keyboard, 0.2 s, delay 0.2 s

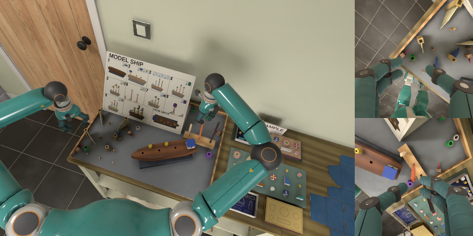R 187 811 538, 4 100 0, 75 -3 66, 20, tips 0 -20 145, 12 18 146, -12 18 146. L -375 855 503, 0 100 1, 93 0 37, 40, tips 0 29 146, 12 -28 147, -12 -27 147. Base. Camera 1839, 6 83 55, 100 -8 0

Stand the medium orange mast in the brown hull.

R> f29
